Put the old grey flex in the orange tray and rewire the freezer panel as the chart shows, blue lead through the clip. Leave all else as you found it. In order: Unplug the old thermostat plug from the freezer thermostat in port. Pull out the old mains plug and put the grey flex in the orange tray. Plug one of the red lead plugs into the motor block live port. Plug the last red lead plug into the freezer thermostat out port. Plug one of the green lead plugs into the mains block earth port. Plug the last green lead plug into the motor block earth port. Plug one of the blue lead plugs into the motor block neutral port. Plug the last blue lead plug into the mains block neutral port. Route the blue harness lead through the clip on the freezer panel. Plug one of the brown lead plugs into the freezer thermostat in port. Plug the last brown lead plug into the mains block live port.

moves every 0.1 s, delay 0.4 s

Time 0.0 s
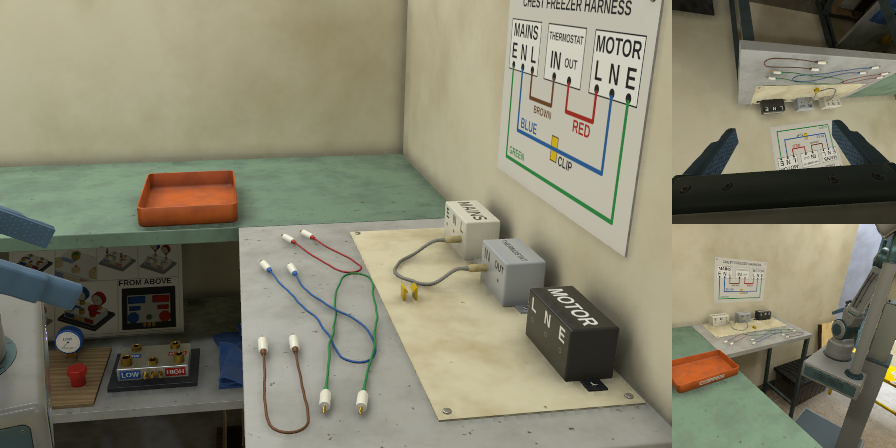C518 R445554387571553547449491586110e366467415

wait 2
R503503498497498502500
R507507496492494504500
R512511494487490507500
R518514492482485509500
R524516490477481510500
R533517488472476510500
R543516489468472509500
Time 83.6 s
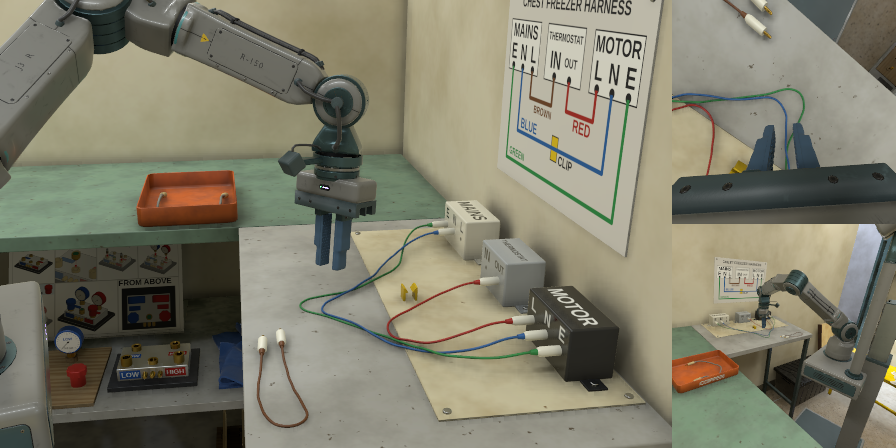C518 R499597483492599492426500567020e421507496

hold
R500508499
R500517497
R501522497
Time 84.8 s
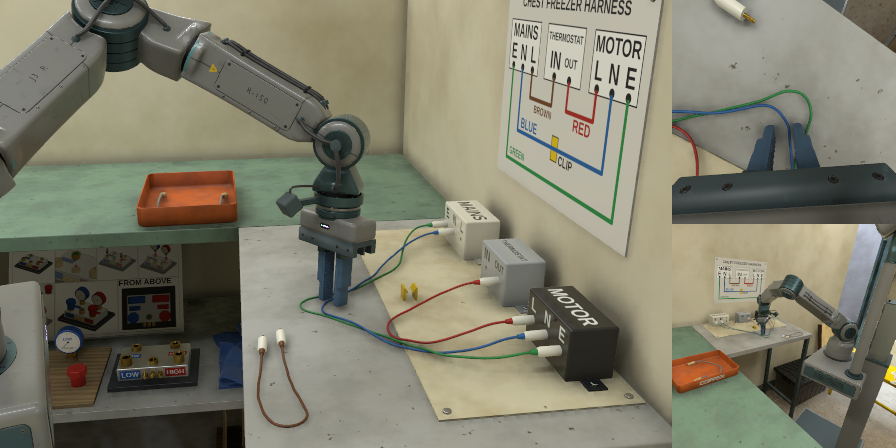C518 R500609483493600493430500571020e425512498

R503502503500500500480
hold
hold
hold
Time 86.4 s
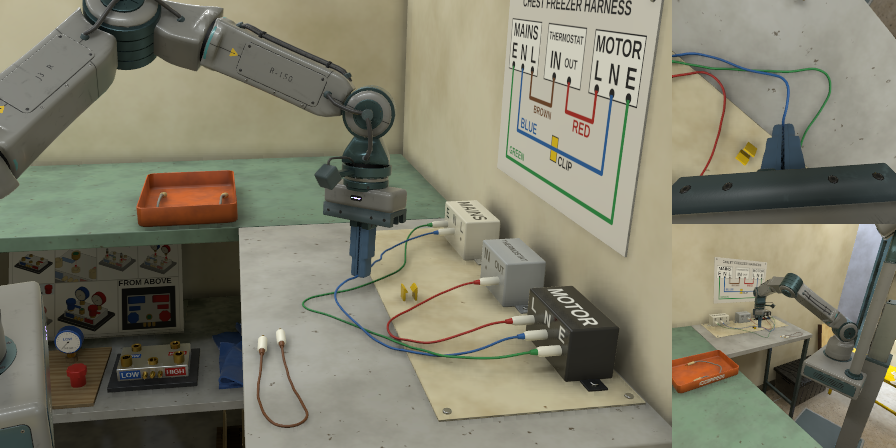C518 R512599484495600491413500549001e432511493

R520501492500482500500
R519501493500483500500
R516501494500486499500
R511504496500491500500
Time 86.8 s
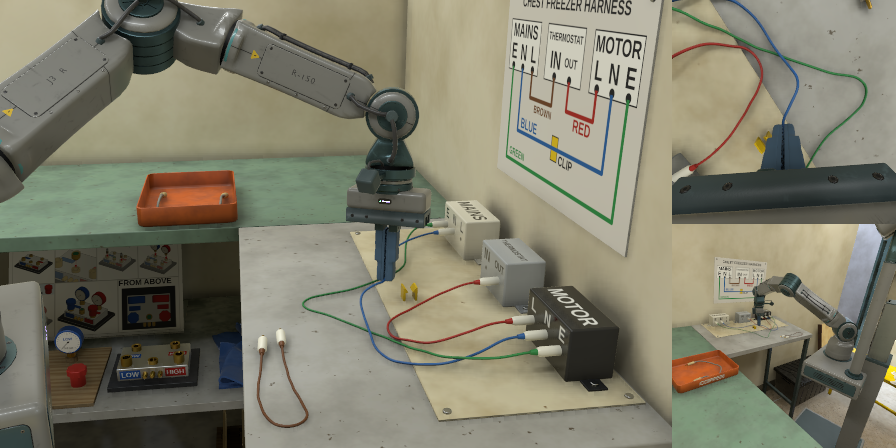C518 R521599481497599490403500525001e439513490

R506505498500495500500
hold
hold
hold
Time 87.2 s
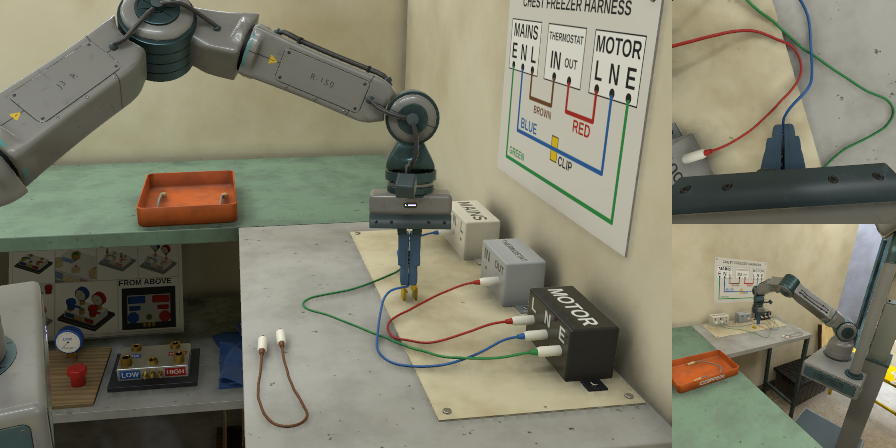C518 R528600479499600490400500505001e444514487

hold
hold
R499506500500497500500
R499513501500496500500
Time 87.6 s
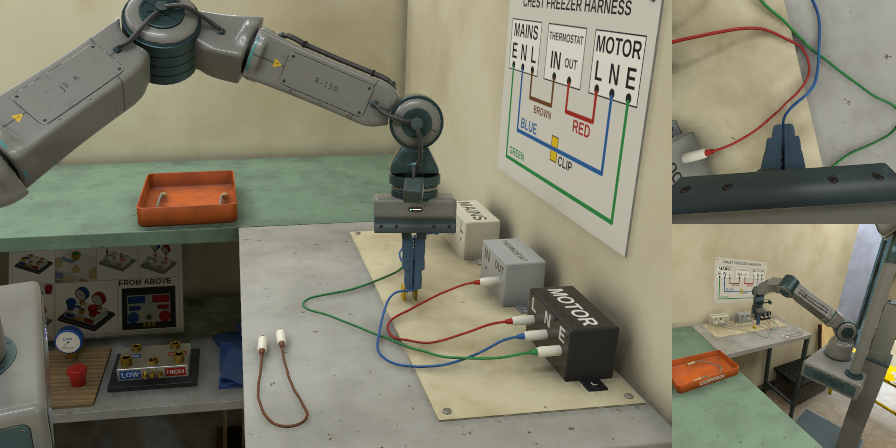C518 R528601479500600490400500503001e445515487

R499517500
R499515500
R497510499500505500500
R495504499500510500500
R494501497500513500500
R493500497500513500500
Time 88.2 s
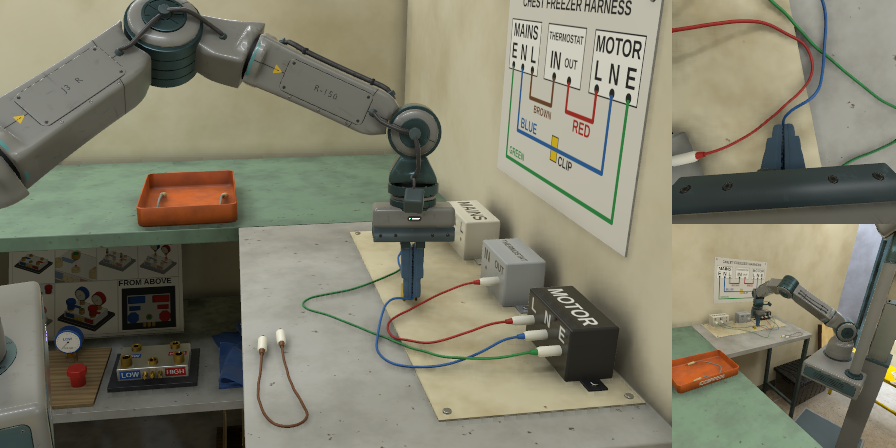C518 R528606479500600490400500500001e445517487

R494500497500512500500
R496500498500509500500
R498500499
hold
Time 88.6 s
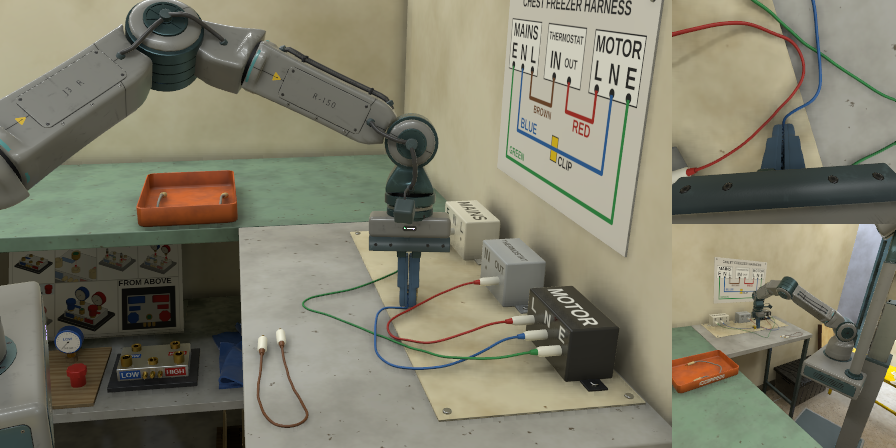C518 R526608478499599490401500514001e444517489

hold
R500500500500500500533
hold
hold
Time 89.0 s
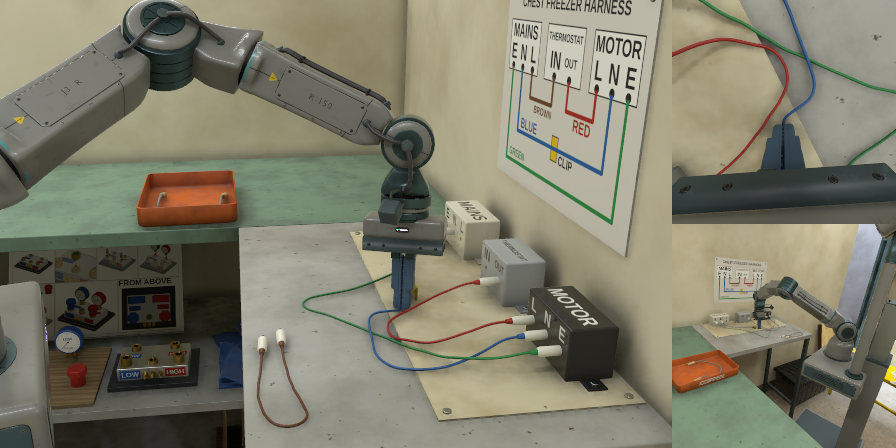C518 R525608477497599490403500524001e444517489

hold
R499494499
R497485498500499500500
R497480497499494500500e492489499
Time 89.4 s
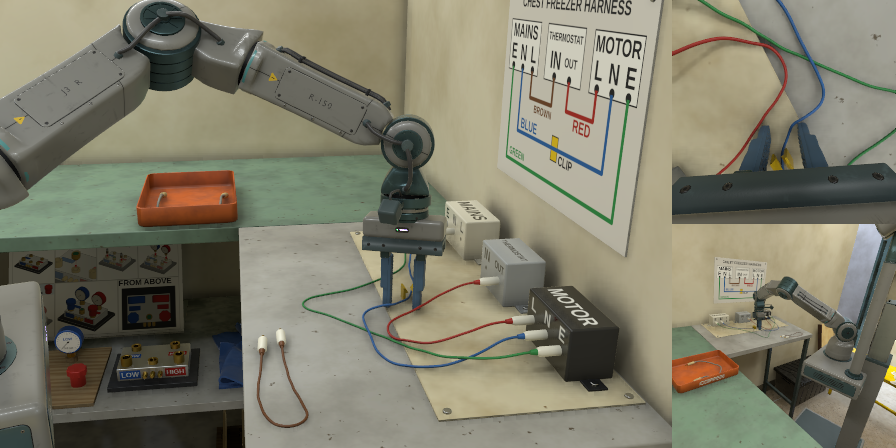C518 R525608478497599490403500524034e444517489

R497482497498487500500e492490500
R498485498498483500500e492490499
R498486498497481501500
R498486498497480501500
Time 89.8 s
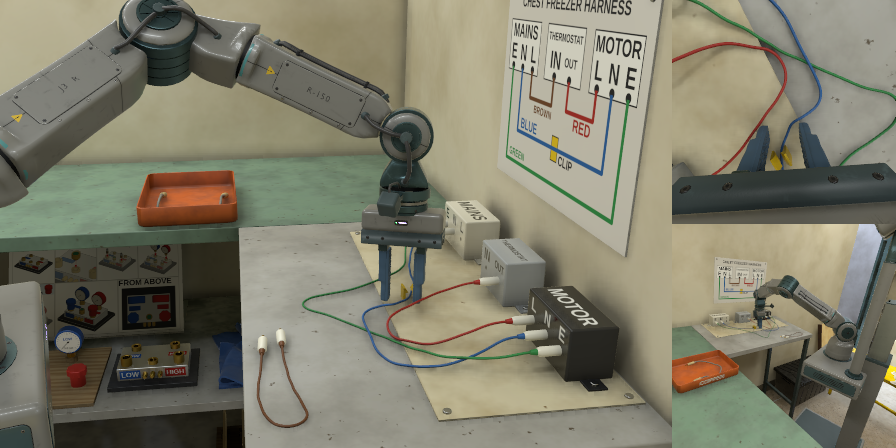C518 R524603477498599490402500521034e442514488

R498487498497480500500
R497487498497480499500
R497487498497480499500
R497488497497480500500
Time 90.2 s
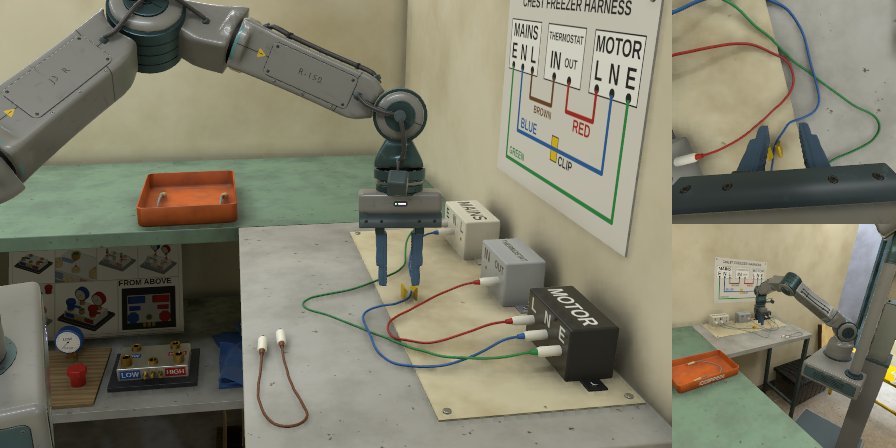C518 R523597476501599486400500494034e439510488

R495491496497480500500
R493493495497480499496
R490497493497480499500
R490499492497480498500
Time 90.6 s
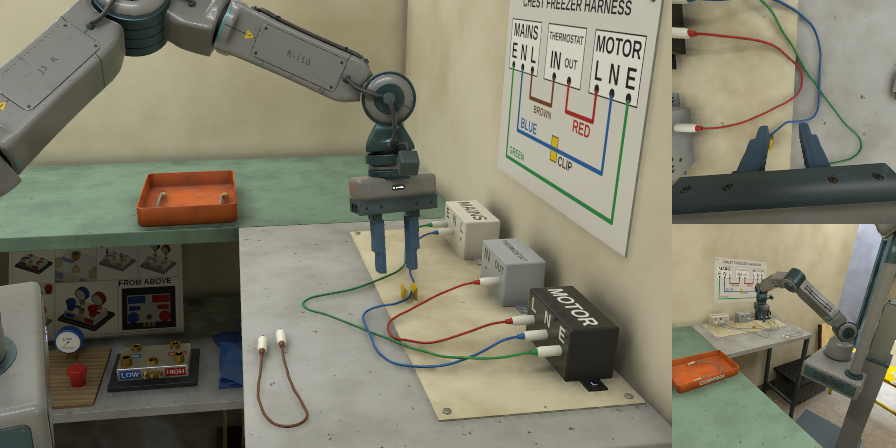C518 R522592475506598483406500466034e435504486

R490499492498480498500
R489499492498481498500
R488499491498481499500e487484491
R488500492498480498500
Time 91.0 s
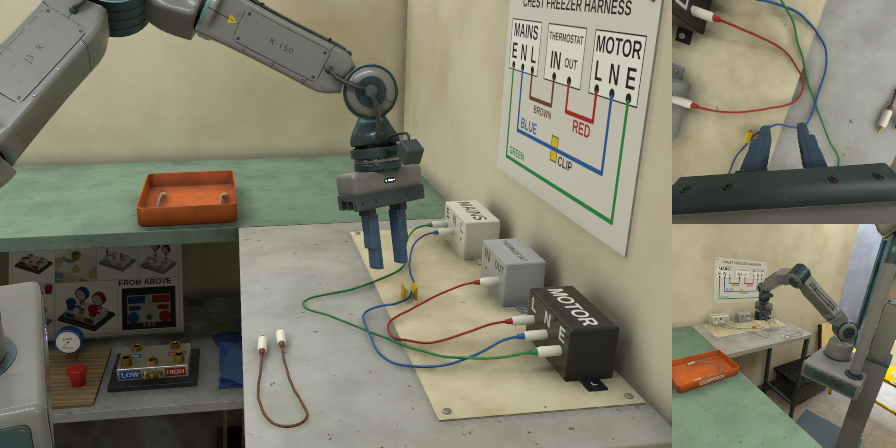C518 R518591473513598482420500440030e430498483

R489500492498480498500
R489499491498480498500
R489499491498480498500
R489499492499480498500
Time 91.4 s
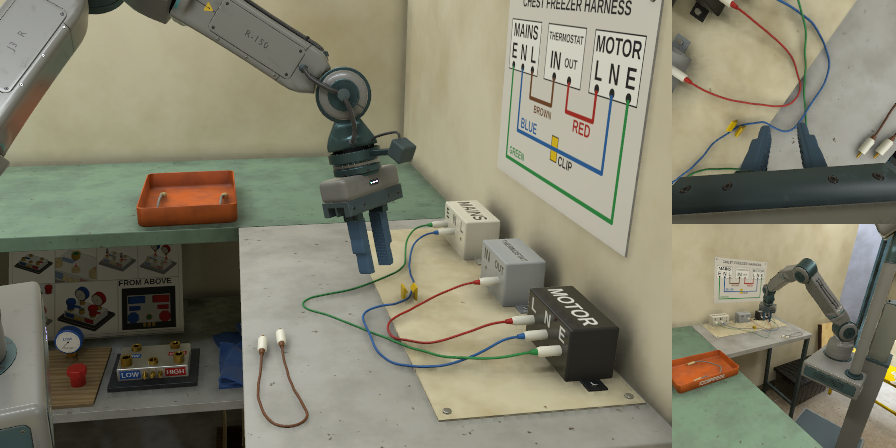C518 R514590469521597485440500420030e424490479

R489500492499481498500
R489500491499481497500
R489500492499480497500
R489499492499480497500
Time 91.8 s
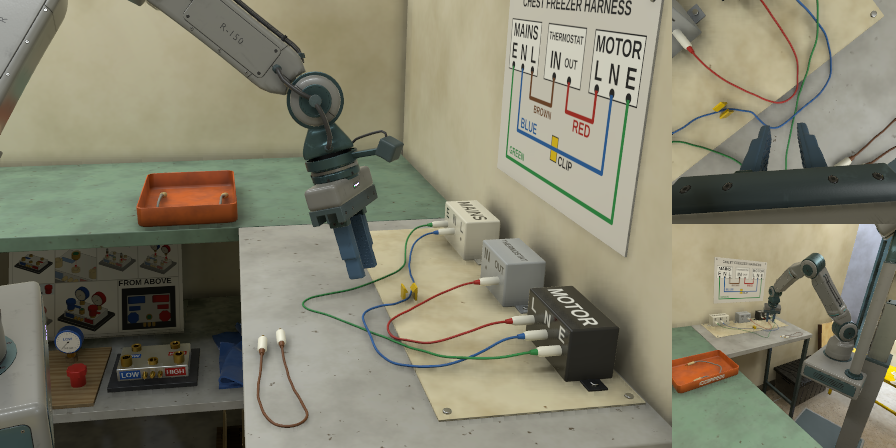C518 R509590466528596490466500406030e421483470

R489499492500480498500
R488500492500480498500
R489500491500480498500
R489500492500480497500
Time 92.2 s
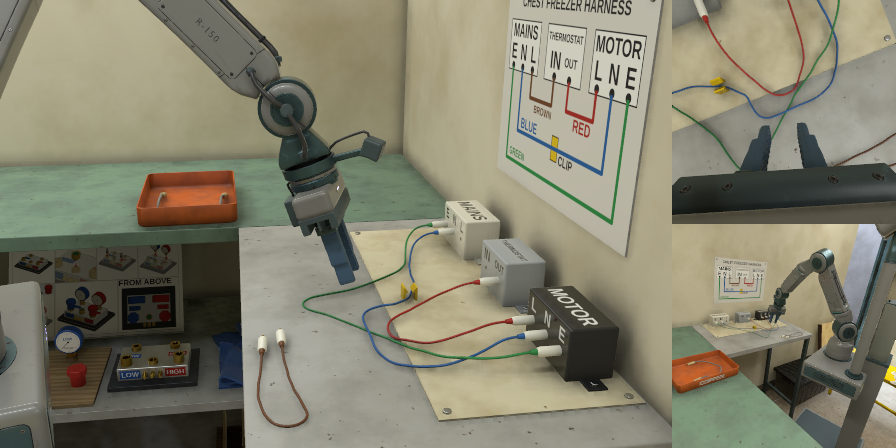C518 R505590462534594498493500400030e419476459

R489499492501480497500
R488499491501480498500
R489499491501480498500
R489500492501480498500
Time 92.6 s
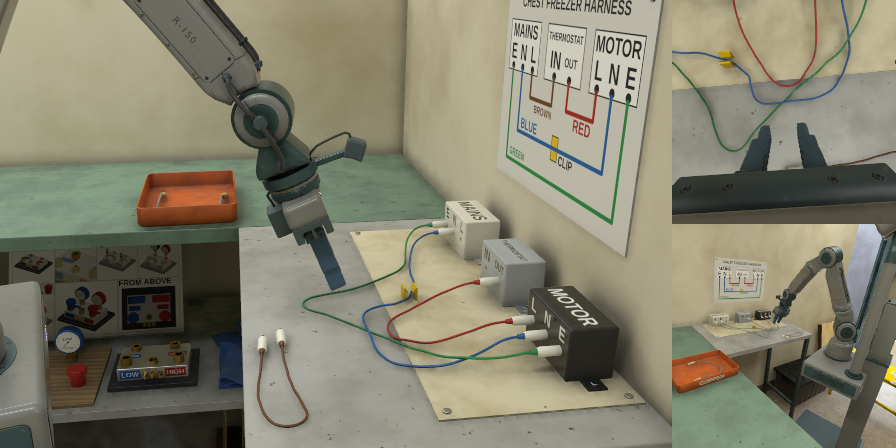C518 R500590459536593508522500403030e419471445

R489500492501480498500
R489500492501480498500
R489500492502480498500
R489500492502479498500
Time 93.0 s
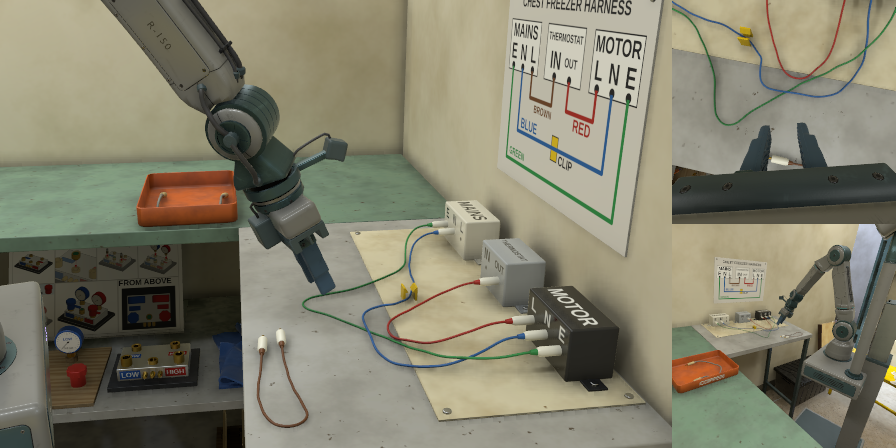C518 R496589456536591520549500413030e419468432

R489500491502479498500
R488500492502480498500e500500493
R488499492502480499500
R489500493502479499500
